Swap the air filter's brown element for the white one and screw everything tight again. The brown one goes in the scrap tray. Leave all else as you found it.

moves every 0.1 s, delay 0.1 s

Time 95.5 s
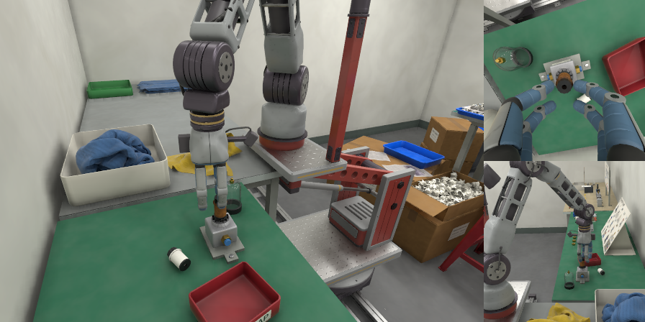C527 R488580365500600500507500400029t519477646i518522646m482522647r482478647e516454429

R504500508501561500500
R506500507501561500500
R508500506500561501500
R509499505500562501500
R509500502500562500500
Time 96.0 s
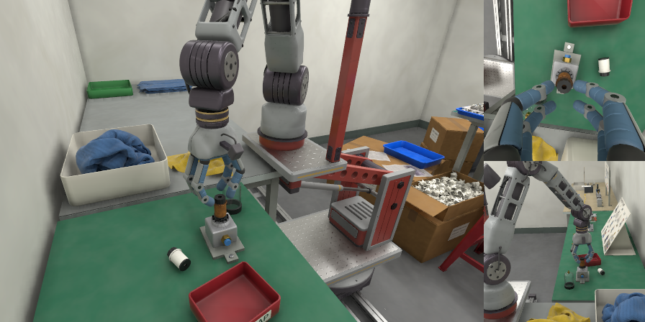C527 R490580369500600500408500461029t519477646i518522646m482522647r482478647e518452432

R509500500500562500500
R509500498500561500500
R509500496500561500500
R507500493500562500500
R506500492500562501500i500501500m500499500
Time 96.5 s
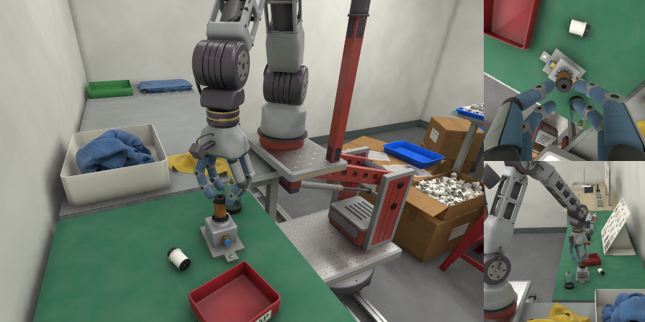C527 R495580368500600500425500566029t519477646i518522646m482522647r482478647e520452432

R504500491500561501500t500503500i500497500m500496500r500504500
R502500491500561500500t500505500i500496500m500495500r500505500
R500500493500546500500m500495500r500505500
R500500497500522500500t500505500i500496500m500495500r500505500
Rt500504500i500496500r500504500
